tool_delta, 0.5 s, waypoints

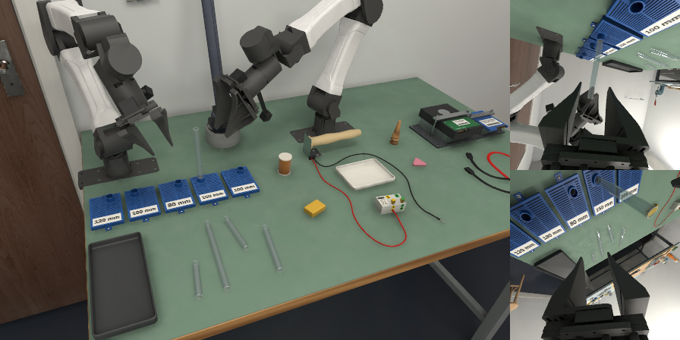R -193 461 691, 46 83 -32, 88 -37 29, 42. L -67 485 803, -70 50 -51, 59 0 -81, 45. Camera 618, 1 60 80, 100 -2 0

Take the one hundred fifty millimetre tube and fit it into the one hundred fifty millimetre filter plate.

done
